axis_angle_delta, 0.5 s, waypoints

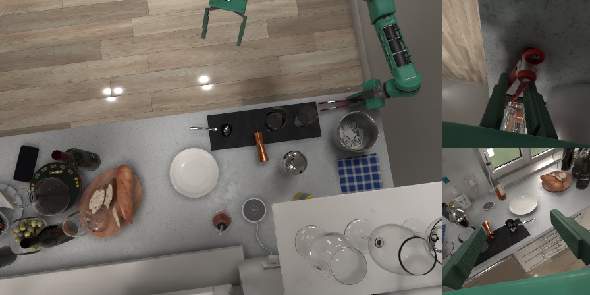R 514 -240 1259, 89 -16 -42, -18 -98 0, 104. L 617 290 922, 12 -60 -79, 98 20 0, 24. Base. Camera 984 -218 2282, -11 -1 -99, -4 100 0

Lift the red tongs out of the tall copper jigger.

right position: 0.0 0.0 0.0
left position: 0.0 0.0 0.0; rotation: 0.38 -0.89 0.27 0.1; gripper: 4.8
base: 0.0 0.0 0.0
